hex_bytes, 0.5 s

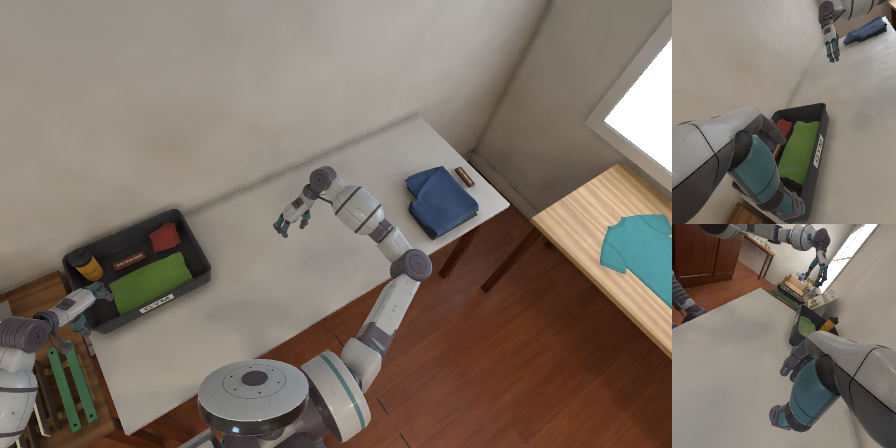R -49 1387 867, -6 100 -3, -86 -7 -51, 54, tips 22 21 153, 30 95 155, 5 95 154. L -625 1283 467, 3 99 13, -27 13 -95, 94, tips 21 -1 154, 30 -115 155, 6 -115 155. Base. Camera 1546, 7 84 54, 100 -8 0

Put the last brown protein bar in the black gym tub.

8008008008008008008C280080080080080080080080080080080080080080080034F8008008008008008008008008007BB521803
